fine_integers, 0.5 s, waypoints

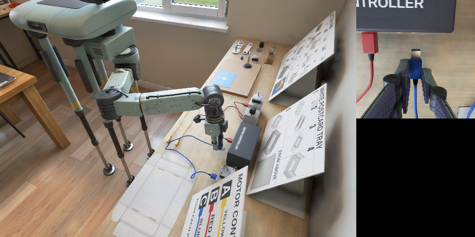R 761 -154 51, 13 0 -99, 0 -100 0, 15. Base. Camera 907 -707 750, -36 62 -69, 89 46 -5
76142,-15423,5122,-31314,-58,-2079,1484,0,0,0

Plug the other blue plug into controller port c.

76432,-15432,4953,-31309,62,-2196,0,30,-18,-1
